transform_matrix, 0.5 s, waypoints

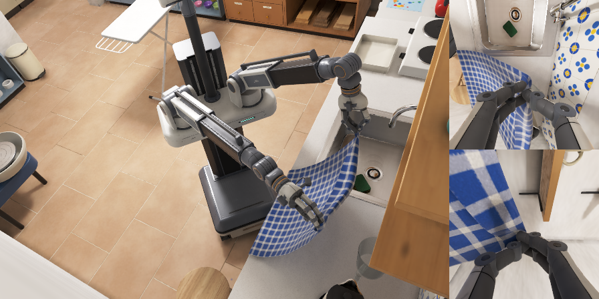R 913 128 1340, 94 32 -7, 5 6 100, 0, tips 0 1 141, 12 -3 144, -12 2 146. L 641 402 1345, 26 11 -96, 68 68 26, 0, tips 0 5 144, 12 -4 146, -12 -3 147. Camera 1329 -107 2336, -62 4 -78, 28 94 -17
right matrix: -0.328 0.053 0.943 0.913 0.944 0.062 0.324 0.128 -0.041 0.997 -0.070 1.340; gripper: 0.000; thumb: 0.000 0.001 0.141; index: 0.012 -0.003 0.144; middle: -0.012 0.002 0.146
left matrix: -0.681 0.684 0.262 0.641 0.725 0.680 0.109 0.402 -0.104 0.264 -0.959 1.345; gripper: 0.000; thumb: 0.000 0.005 0.144; index: 0.012 -0.004 0.146; middle: -0.012 -0.003 0.147

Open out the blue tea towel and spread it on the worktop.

right matrix: -0.328 0.015 0.945 0.913 0.945 0.020 0.328 0.128 -0.014 1.000 -0.021 1.356; thumb: 0.000 0.020 0.128; index: 0.012 -0.020 0.134; middle: -0.012 -0.019 0.133
left matrix: -0.681 0.684 0.262 0.641 0.725 0.680 0.109 0.403 -0.104 0.264 -0.959 1.360; thumb: 0.000 -0.021 0.126; index: 0.012 0.019 0.133; middle: -0.012 0.021 0.133
